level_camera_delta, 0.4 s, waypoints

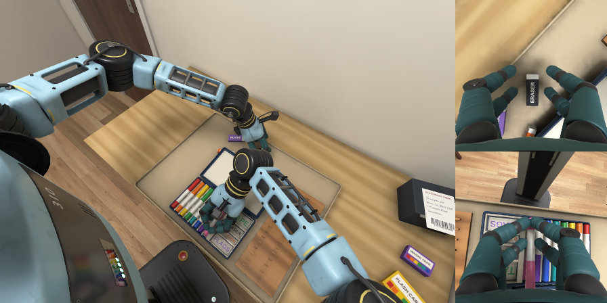R -59 586 161, -46 81 -36, -80 -21 56, 0, tips 19 -8 130, 19 6 130, -19 12 131, -19 -13 132. L 98 596 429, 42 91 3, 8 0 -100, 41, tips 19 29 131, 19 -28 131, -19 -29 131, -19 28 131. Base. Camera 1431, -3 83 56, 100 3 0

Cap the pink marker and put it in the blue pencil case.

R497520500496500504500t500502499i500497499m500494498r500506498 L500501499500500500499t500500500i500500500m500500500r500500500 B500500500
